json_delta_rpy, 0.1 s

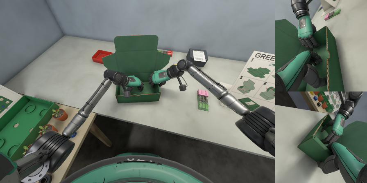R 532 -103 26, 24 2 -97, -5 100 1, 6, tips 15 39 122, 20 60 124, 4 61 125, -13 62 120, -28 78 109. L 492 27 17, 7 3 -100, -51 86 -1, 56, tips 14 -12 124, 20 -84 125, 4 -82 125, -12 -83 121, -28 -86 109. Base. Head 1 51. Camera 101 1 569, 58 2 -81, 2 -100 0

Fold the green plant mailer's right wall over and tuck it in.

{"right": {"position": {"x": 1.0, "y": 0.2, "z": 1.3}, "rotation": {"roll": 0.0, "pitch": -3.5, "yaw": 0.0}, "grip": 0.01, "thumb": {"thumb_x": 0.0, "thumb_y": -4.0, "thumb_z": 2.4}, "index": {"index_x": -0.4, "index_y": 2.7, "index_z": 1.3}, "middle": {"middle_x": 0.1, "middle_y": 1.4, "middle_z": 0.4}, "little": {"little_x": 0.9, "little_y": -1.5, "little_z": 0.0}}}
